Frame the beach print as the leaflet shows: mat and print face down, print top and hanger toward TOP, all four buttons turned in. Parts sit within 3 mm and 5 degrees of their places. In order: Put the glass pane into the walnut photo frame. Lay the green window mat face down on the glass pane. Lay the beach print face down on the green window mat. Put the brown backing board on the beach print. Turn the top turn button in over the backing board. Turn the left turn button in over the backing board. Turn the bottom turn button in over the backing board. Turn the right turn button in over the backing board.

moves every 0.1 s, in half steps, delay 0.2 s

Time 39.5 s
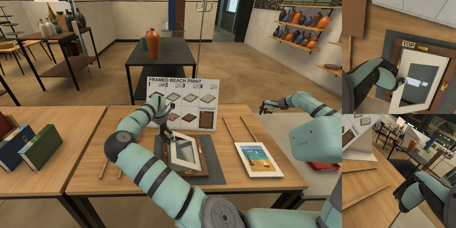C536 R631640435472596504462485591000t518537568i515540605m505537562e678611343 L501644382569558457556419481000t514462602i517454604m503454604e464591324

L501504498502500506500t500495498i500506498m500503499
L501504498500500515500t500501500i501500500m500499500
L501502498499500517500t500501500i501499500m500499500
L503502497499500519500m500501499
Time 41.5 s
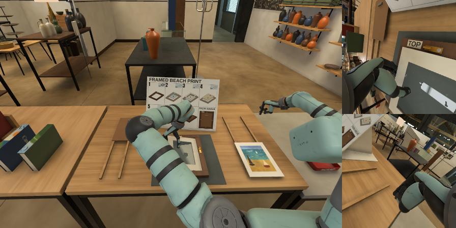C536 R631640435472596504462485591000t518537568i515540605m505537562e678611343 L501653382520587455594469483042t513488604i518434605m503433605e475585335

L499500498i500496500
L508500498i500496500
L516500497i501495501
L520502498
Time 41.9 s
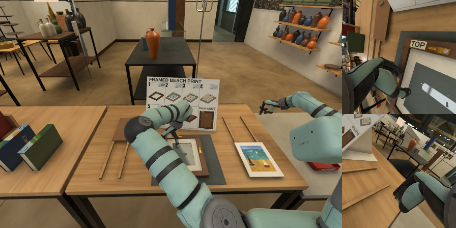C536 R631640435472596504462485591000t518537568i515540605m505537562e678611343 L499653381520587455594470483044t513489604i517434605m503432605e475585335

L514502498
L506498498
L503478497i502503500
L501452498i501503500
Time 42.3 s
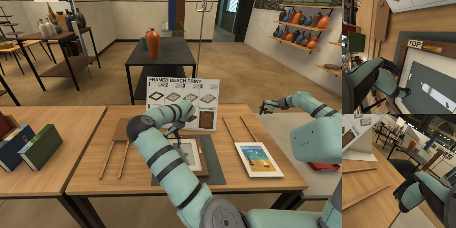C536 R631640434472596504462485591000t518537568i515540605m505537562e678611343 L502652381519587455594471483047t513489604i516427606m503432605e477585336

L501436496
L503436495i500502500
L501460498
hold
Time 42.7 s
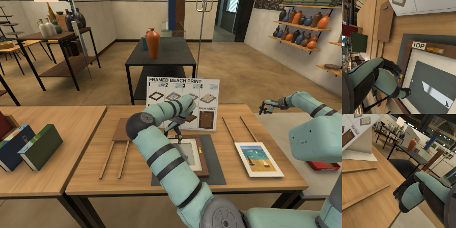C536 R631640435472596504462485591000t518537568i515540605m505537562e678611343 L502642381520587455594470483045t513490604i518431606m503432605e477579333

L500496500
hold
L501496496
hold
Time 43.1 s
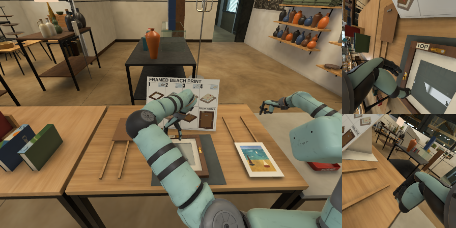C536 R631640435472596504462485591000t518537568i515540605m505537562e678611343 L502639382520587455594470483045t513490604i518432606m503432605e478578333

R500498494 L505498496502496499500
R500498492500498500500 L511498497503488497500
R500498485500496500500 L524496495505476494500
R501500477500494500500 L538494493506460492500
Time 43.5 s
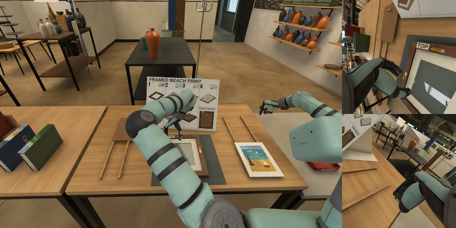C536 R631640434472596504462485591000t518537568i515540605m505537562e679611343 L503639381522587456594469485045t513490604i518432606m503432605e477579333

R500502471500492500500 L549494489505448490500
R499500469499492498500 L553494488503446491500
R499500469499492498500 L551496489502448491500
R499500469500492500500 L549500489502448491500
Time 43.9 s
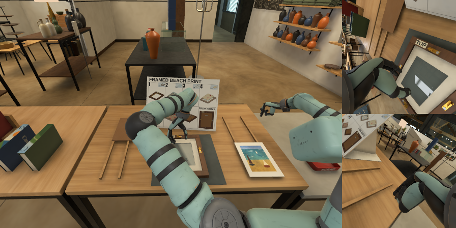C536 R631641430472596503458485589000t518537568i515540605m505537562e683612340 L512639380539587470592464513045t513490604i518432606m503432605e477582334

R497500470498492501500e510498493 L549502489498450492500
R500500473498492499500 L548502492495454491500
R499500477499494498500 L539500492496460493500
R499500482500496500500 L529500493496470495500
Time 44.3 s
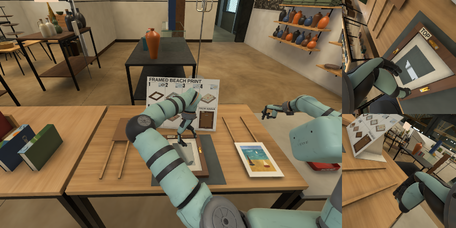C536 R631641423473596501453486587000t518537568i515540605m505537562e687611337 L524639379552584487578459547045t513490604i518432606m503432605e476586336

R500498485500496500500 L520500496499480496500
R499496490 L511498497499488496500
L505498496
hold
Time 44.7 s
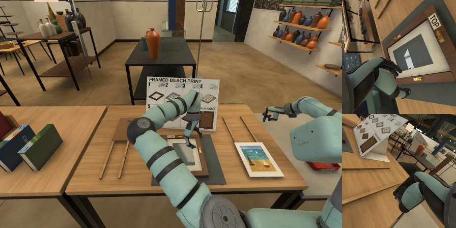C536 R631642420474596500450486585000t518537568i515540605m505537562e689611336 L530640379556582497566458563045t513490604i518432606m503432605e476589337

L501496498500500500500
hold
hold
B497503499
B488510497
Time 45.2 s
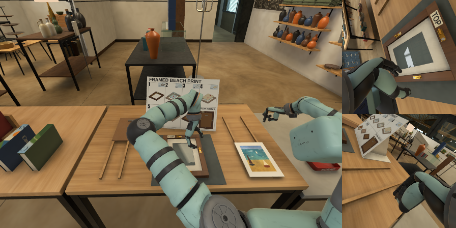C536 R630642420474596500450486585000t518537568i515540605m505537562e689611336 L531640379557582497564457564045t513490604i518432606m503432605e476589337

B478518494
B474522493
B479518495
B490509498
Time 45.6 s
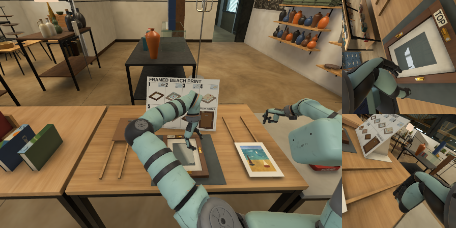C536 R627642414473596500451486586000t518537568i515540605m505537562e683611326 L527640373557582496565458563045t513490604i518432606m503432605e470589330

hold
R514514512
hold
hold
